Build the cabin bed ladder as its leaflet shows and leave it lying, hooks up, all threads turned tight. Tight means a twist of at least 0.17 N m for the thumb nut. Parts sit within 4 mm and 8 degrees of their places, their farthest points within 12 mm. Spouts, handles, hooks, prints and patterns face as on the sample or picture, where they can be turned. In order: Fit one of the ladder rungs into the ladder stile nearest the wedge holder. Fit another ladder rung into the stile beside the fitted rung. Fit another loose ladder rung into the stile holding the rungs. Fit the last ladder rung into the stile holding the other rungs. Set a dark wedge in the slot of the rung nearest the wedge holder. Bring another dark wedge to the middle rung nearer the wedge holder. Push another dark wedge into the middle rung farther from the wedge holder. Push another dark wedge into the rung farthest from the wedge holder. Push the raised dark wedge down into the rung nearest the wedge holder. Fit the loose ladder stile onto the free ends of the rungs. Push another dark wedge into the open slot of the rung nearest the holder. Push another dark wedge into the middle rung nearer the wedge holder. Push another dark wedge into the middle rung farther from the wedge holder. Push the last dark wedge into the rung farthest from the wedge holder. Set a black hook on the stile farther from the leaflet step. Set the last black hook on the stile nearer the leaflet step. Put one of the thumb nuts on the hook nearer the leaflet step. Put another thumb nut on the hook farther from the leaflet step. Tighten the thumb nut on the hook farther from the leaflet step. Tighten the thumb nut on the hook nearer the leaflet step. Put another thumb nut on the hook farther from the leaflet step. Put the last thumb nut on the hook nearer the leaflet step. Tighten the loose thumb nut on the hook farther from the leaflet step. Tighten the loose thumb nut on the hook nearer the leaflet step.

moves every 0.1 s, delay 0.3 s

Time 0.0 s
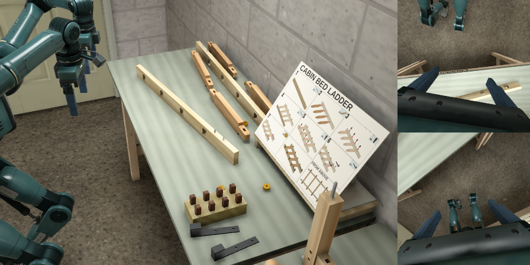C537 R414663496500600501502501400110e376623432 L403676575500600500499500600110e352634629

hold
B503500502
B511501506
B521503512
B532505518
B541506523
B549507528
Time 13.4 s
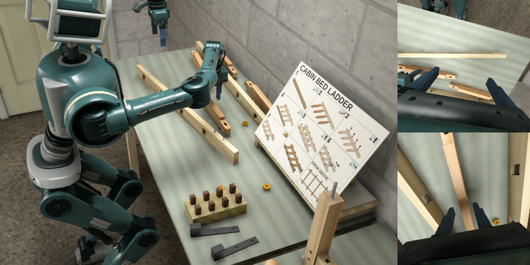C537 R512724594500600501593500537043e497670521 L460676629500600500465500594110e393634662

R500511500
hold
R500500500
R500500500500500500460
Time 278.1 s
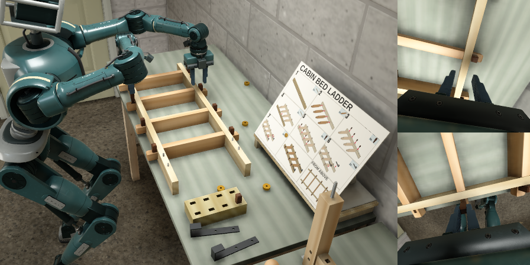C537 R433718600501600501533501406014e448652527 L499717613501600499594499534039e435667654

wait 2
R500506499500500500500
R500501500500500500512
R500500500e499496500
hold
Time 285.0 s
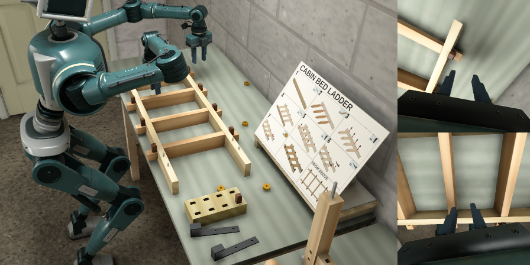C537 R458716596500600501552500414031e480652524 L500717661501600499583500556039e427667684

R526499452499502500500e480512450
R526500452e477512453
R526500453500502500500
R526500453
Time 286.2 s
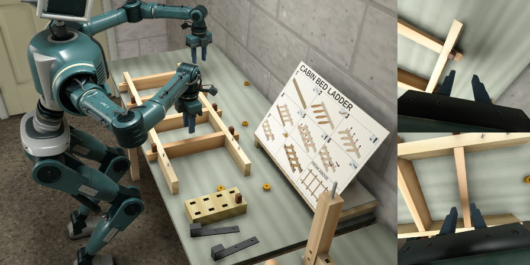C537 R493716532500600500544500410031e452668469 L500717661501600499583500556039e427667684

R526500453500502500500
R526500453500502500500
R526499453499502499500
R526499453499502499500e503496503
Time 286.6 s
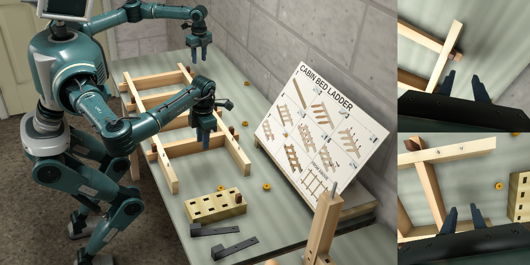C537 R504715510500600501541500409031e446672464 L500717661501600499583500556039e427667684

R527500453499502500500e508493506
R527499453500502499500
R527500454500502499500
R525501456499502499500
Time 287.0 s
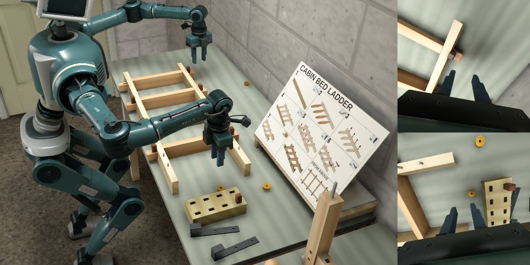C537 R516715489500600501539501408031e446672464 L500717661501600499583500556039e427667684

R520505467
R513508481
R507506492
R502502498
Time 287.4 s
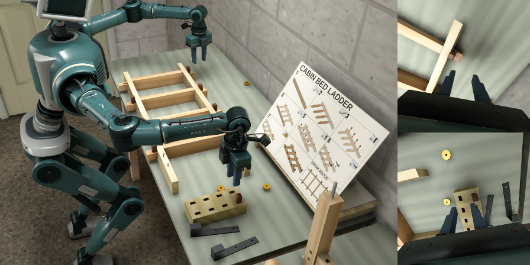C537 R527716468500600501536501407031e452669469 L500717661501600499583500556039e427667684

R501500500
hold
hold
hold
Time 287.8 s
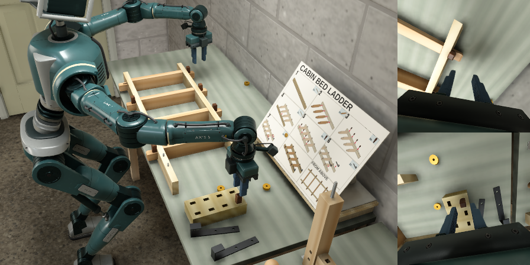C537 R530718463501600501535500407031e455669471 L500717661501600499583500556039e427667684

R500508501500501500500
R499517502
R499519502500500501500
R500516501
R500510500
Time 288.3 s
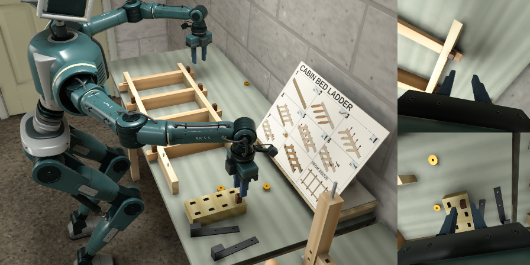C537 R530720463501600500535500406031e455669471 L500717661501600499583500556039e427667684

hold
hold
R500499500500500500469
hold
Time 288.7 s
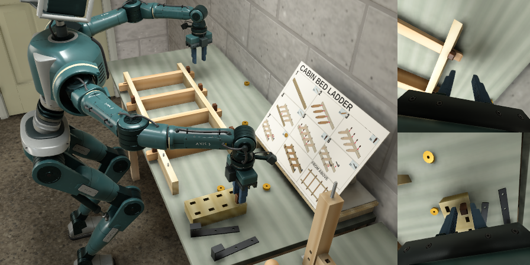C537 R530726463500600500535500406031e455671471 L500717661501600499583500556039e427667684

hold
hold
hold
hold
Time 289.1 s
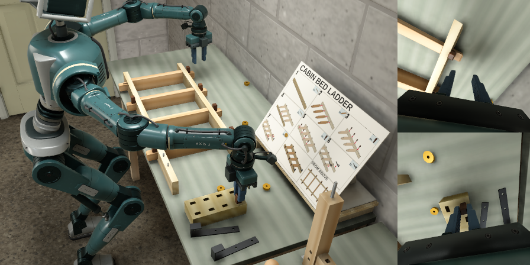C537 R530726463500600500535500406015e455671471 L500717661501600499583500556039e427667684

R500488500 L491499502
R500474501 L480498505
R499460502500499500500e499487502 L468497510
R496454505500497500500e498485501 L460497512
R489461517500491500500e491492495 L456496512
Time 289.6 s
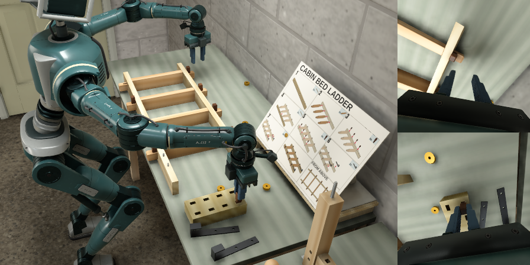C537 R530722463500600501535501406014e455671471 L497717662501600499583500556039e426667686

R482472529500485500500e487497490 L455496512
R479484533500483500500 L456497511
R478494535500482501500 L459500511
R477499536500482501500 L470504508
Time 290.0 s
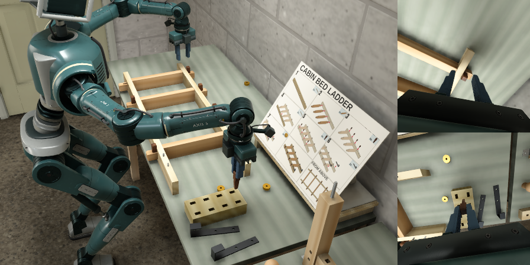C537 R527705469501600500544500410014e454666470 L479715667502600499583499556039e413667699

R477501536501482500500 L482507505
R477501536501482501500 L492506502
R477501536501481501500
R478501536500481500500
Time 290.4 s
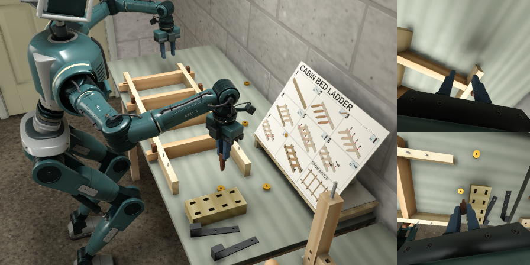C537 R515702486501600500569499428014e446669465 L463716671501600499583499556039e397668709

R478501536500482500500
R478500536501482501500
R477501536501482501500
R477501536500482501500
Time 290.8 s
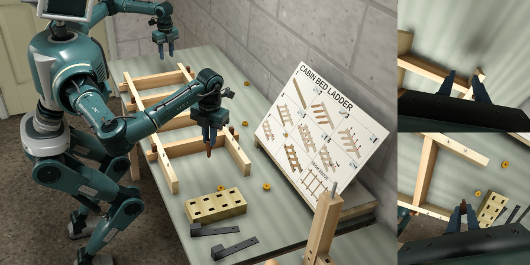C537 R507702500501600500585499448014e445670464 L462717671501600499583500556039e397669709

R478500536500482500500
R478500535501482500500e507491506
R477500535501482501500
R478500535500482501500
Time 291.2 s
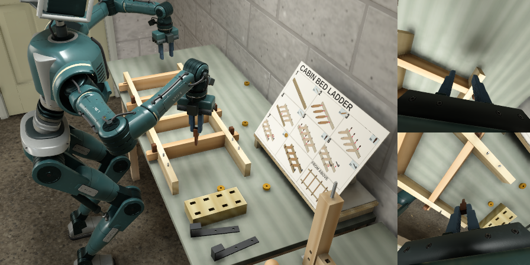C537 R496702516501600500596499473014e446669465 L462717671501600499583500556039e397669709

R478500535500482500500
R478500536500482500500
R477500536500482500500
R477500535501482501500
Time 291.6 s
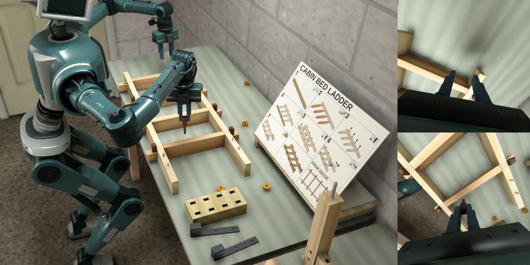C537 R487702532500600500600500501014e450666468 L463717671501600499583500556039e397669709

R478500535501482501500e517485520
R478500536500482500500e518481524
R477500535500482500500
R478500535501482500500
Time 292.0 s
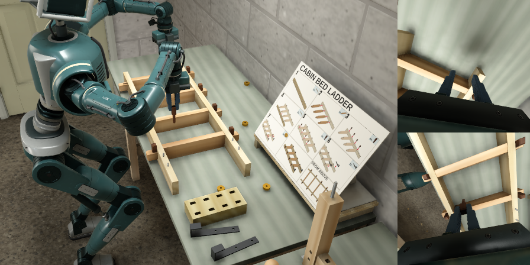C537 R476702548500600500596500529014e458661475 L463717671501600499583500556039e397669709

R478500535501482501500
R477500536500482501500
R477500536500482500500e516486539
R478500536500482500500e513485540
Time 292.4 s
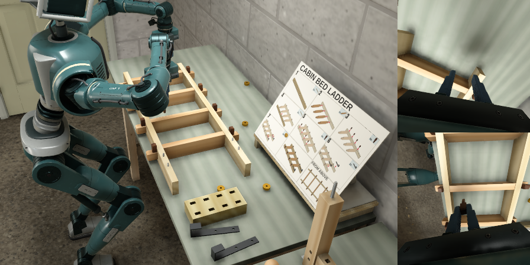C537 R466702564501600500584499555014e466654487 L463717671501600499583500556039e397669709

R478500536501481500500
R477500536501482500500
R477500535500482500500
R478500535500482500500
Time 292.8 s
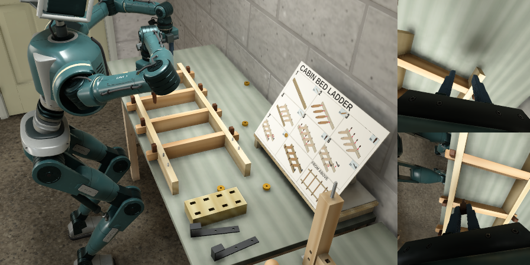C537 R456702580501600499565500576014e474647505 L462717671501600499583500556039e397669709

R478500535501482501500e501495544
R477500535501482501500e498495544
R477500535500482500500e496498544
R478501536500482500500e493500545
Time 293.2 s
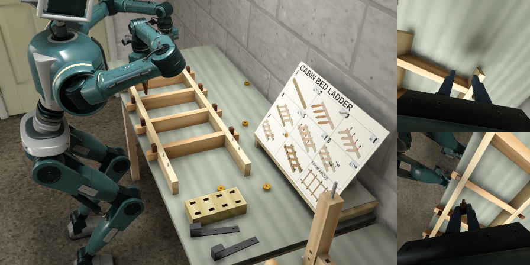C537 R446702596501600500541500591014e477645525 L463717671501600499583500556039e397669709

R478500535501482500500e491501542
R477500535501482500500e489502541 L500499500
R478500535500482500500e487503540
R478500536500482500500e485504539
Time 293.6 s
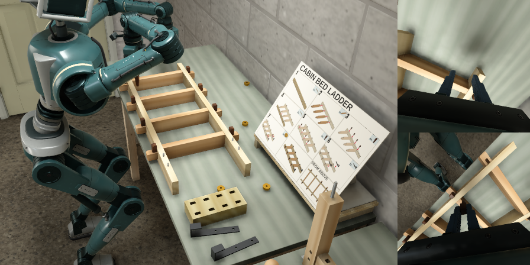C537 R436702612500600499514501599014e475643546 L463717671501600499583500556039e397669709

R478501536501482500500e483505537
R479507533501483500500e483508534
R481514530501485500500e484511531
R488519519500490500500e490511521
